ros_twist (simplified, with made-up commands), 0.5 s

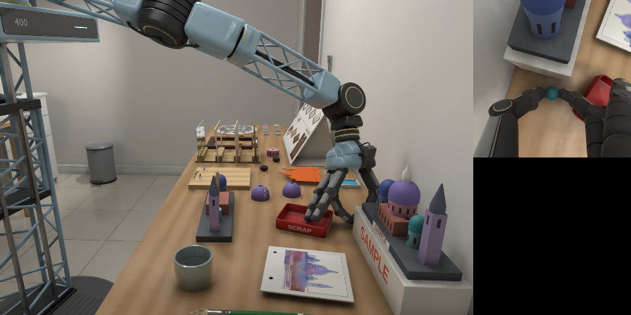R 978 45 33, 19 -38 -91, -90 -43 -1, 23, tips 0 -25 176, 30 113 167, 0 21 177, -30 109 169. Base. Camera 912 -757 410, -27 92 -30, 96 28 -1

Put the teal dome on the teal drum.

twist: {linear: {x: -0.121, y: -0.024, z: 0.093}, angular: {x: -0.01, y: 0.00, z: 0.03}}
gripper: {position: 0.008}
thumb: {thumb_x: 0.000, thumb_y: 0.004, thumb_z: -0.001}
index: {index_x: 0.000, index_y: -0.014, index_z: 0.008}
middle: {middle_x: 0.000, middle_y: -0.002, middle_z: 0.000}
ring: {ring_x: 0.000, ring_y: -0.020, ring_z: 0.010}
cmd_vel: {linear: {x: 0.000, y: 0.000}, angular: {z: 0.000}}
